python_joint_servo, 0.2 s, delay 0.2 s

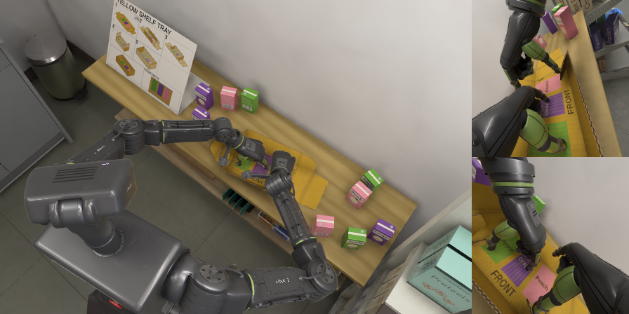R joints 46 44 -65 98 27 -47 45, 556 -161 855, 19 6 -98, 94 29 20, 70, tips 15 -10 124, 15 106 124, 6 44 74, -10 41 66, -21 39 60. L joints 64 7 -85 57 83 -43 -27, 543 -75 816, 1 0 -100, -34 94 0, 57, tips 16 2 124, 15 -96 125, 6 -44 74, -10 -40 66, -22 -39 59. Torso joints 458. Base. Camera -56 -364 2116, 41 24 -88, 49 -87 -1
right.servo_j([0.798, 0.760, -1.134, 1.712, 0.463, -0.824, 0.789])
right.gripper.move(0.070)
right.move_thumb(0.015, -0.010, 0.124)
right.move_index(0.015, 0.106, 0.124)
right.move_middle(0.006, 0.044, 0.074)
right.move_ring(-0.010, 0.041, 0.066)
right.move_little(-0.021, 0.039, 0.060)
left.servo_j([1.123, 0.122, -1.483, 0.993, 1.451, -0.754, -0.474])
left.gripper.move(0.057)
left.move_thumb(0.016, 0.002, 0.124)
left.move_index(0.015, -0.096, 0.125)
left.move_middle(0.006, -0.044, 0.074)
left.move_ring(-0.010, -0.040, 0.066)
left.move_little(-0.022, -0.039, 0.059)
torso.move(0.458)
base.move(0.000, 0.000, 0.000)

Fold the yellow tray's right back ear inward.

right.servo_j([0.999, 0.790, -1.170, 1.468, 0.917, -0.810, 0.412])
right.gripper.move(0.072)
right.move_thumb(0.015, -0.012, 0.124)
right.move_index(0.015, 0.106, 0.123)
right.move_middle(0.006, 0.044, 0.075)
right.move_ring(-0.010, 0.040, 0.066)
left.servo_j([1.106, 0.102, -1.498, 0.950, 1.452, -0.766, -0.495])
left.gripper.move(0.042)
left.move_thumb(0.015, -0.002, 0.125)
left.move_index(0.018, -0.089, 0.126)
left.move_middle(0.006, -0.043, 0.075)
left.move_little(-0.021, -0.039, 0.059)
